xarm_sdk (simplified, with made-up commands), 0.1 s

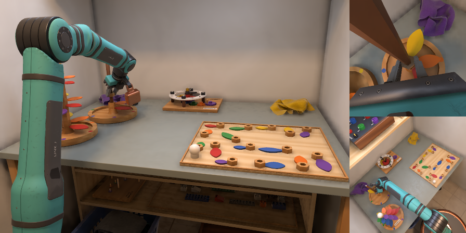R 862 122 125, 35 54 -76, 85 -53 0, 32. Base. Camera -456 -512 456, 93 22 -31, 21 -98 -4
arm.set_servo_cartesian([861.7, 121.9, 125.3, 179.7, -40.1, 58.0])
arm.set_gripper_position(246)
base.move(0.0, 0.0, 0.0)

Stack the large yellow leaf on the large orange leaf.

arm.set_servo_cartesian([861.5, 122.1, 97.6, 179.7, -39.9, 58.0])
arm.set_gripper_position(230)
base.move(-0.1, -0.1, 0.0)
